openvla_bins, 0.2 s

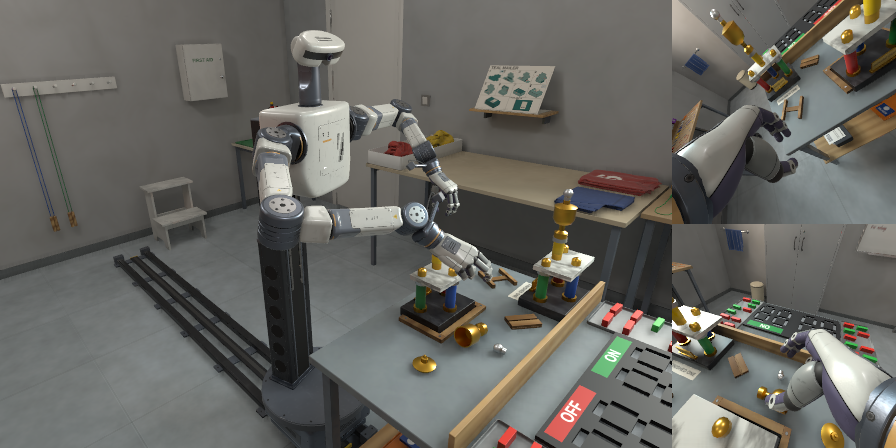R 348 120 1115, 44 63 63, 70 19 -69, 71, tips 15 4 124, 24 90 125, 7 90 125, -10 40 66, -21 39 59. L 389 -50 1575, 3 92 38, -68 -26 69, 35, tips 15 -22 124, 24 -72 125, 6 -72 126, -10 -40 66, -21 -39 60. Base. Camera 775, -3 -92 -38

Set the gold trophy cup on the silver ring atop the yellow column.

131 169 138 143 138 128 189 128 128 128 128 128 128 128 128 128 128 128 128 128 128 128 128 128 128 128 128 128 93 128 128 128 128 128 128 128 128 128 128 128 128 128 128 128 128 128 128
